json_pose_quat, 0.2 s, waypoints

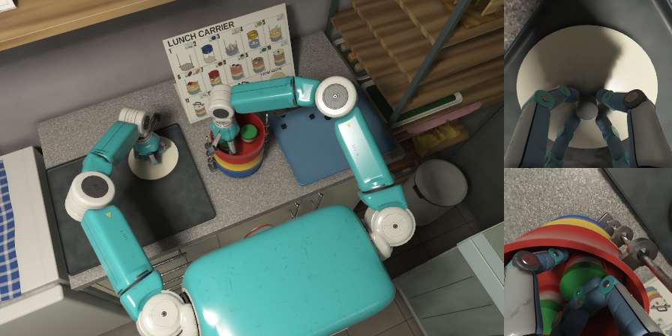R 479 -24 133, 2 0 -100, 100 4 2, 61, tips 0 -38 123, -17 0 76, 0 36 124, 12 0 99. L 583 206 30, 1 0 -100, 4 -100 0, 31, tips 0 22 123, 23 0 123, 0 -23 123, -22 0 123. Base. Camera -93 126 1156, 40 -17 -90, -38 -93 0
{"right": {"position": [0.479, -0.024, 0.133], "rotation": [0.007, 0.693, 0.721, 0.007], "gripper": 0.061, "thumb": [0.000, -0.038, 0.123], "index": [-0.017, 0.000, 0.076], "middle": [0.000, 0.036, 0.124], "ring": [0.012, 0.000, 0.099]}, "left": {"position": [0.583, 0.206, 0.030], "rotation": [0.002, 1.000, 0.018, 0.004], "gripper": 0.031, "thumb": [0.000, 0.022, 0.123], "index": [0.023, 0.000, 0.123], "middle": [0.000, -0.023, 0.123], "ring": [-0.022, 0.000, 0.123]}, "base": [0.000, 0.000, 0.000]}

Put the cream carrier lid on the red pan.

{"right": {"position": [0.478, -0.022, 0.121], "rotation": [0.004, 0.692, 0.722, 0.003], "index": [-0.017, 0.000, 0.078], "middle": [0.000, 0.037, 0.124], "ring": [0.012, 0.000, 0.100]}, "left": {"position": [0.584, 0.207, 0.030], "rotation": [0.003, 1.000, 0.018, 0.003], "gripper": 0.032, "thumb": [0.000, 0.023, 0.124], "index": [0.023, 0.000, 0.122], "middle": [0.000, -0.022, 0.123]}, "base": [-0.001, 0.000, 0.000]}
